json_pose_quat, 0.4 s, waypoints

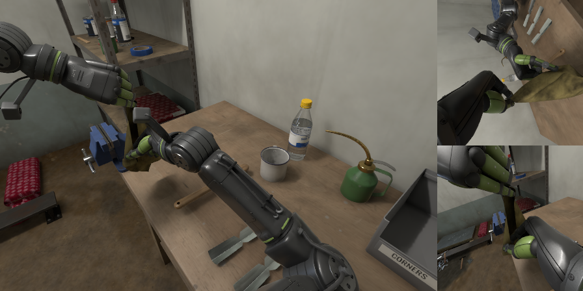R 456 -31 193, -7 81 -58, 98 16 11, 0, tips 17 42 125, 16 55 127, 6 44 70, -10 40 63, -21 40 56. L 510 -34 302, 73 -22 -65, 34 94 7, 0, tips 9 -43 124, 18 -50 125, 6 -45 63, -10 -43 56, -22 -41 51. Camera 59 -308 529, 79 13 -60, 13 -99 -4
{"right": {"position": [0.456, -0.031, 0.193], "rotation": [0.315, -0.556, -0.695, -0.330], "gripper": 0.000, "thumb": [0.017, 0.042, 0.125], "index": [0.016, 0.055, 0.127], "middle": [0.006, 0.044, 0.070], "ring": [-0.010, 0.040, 0.063], "little": [-0.021, 0.040, 0.056]}, "left": {"position": [0.510, -0.034, 0.302], "rotation": [0.418, 0.174, 0.891, -0.043], "gripper": 0.000, "thumb": [0.009, -0.043, 0.124], "index": [0.018, -0.050, 0.125], "middle": [0.006, -0.045, 0.063], "ring": [-0.010, -0.043, 0.056], "little": [-0.022, -0.041, 0.051]}}

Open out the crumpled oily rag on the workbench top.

{"right": {"position": [0.456, -0.031, 0.194], "rotation": [0.317, -0.556, -0.695, -0.327], "thumb": [0.015, 0.046, 0.124], "index": [0.017, 0.049, 0.125]}, "left": {"position": [0.510, -0.034, 0.301], "rotation": [0.419, 0.174, 0.890, -0.043], "thumb": [0.017, -0.065, 0.115], "index": [0.021, -0.028, 0.115], "middle": [0.006, -0.044, 0.063], "little": [-0.021, -0.040, 0.052]}}
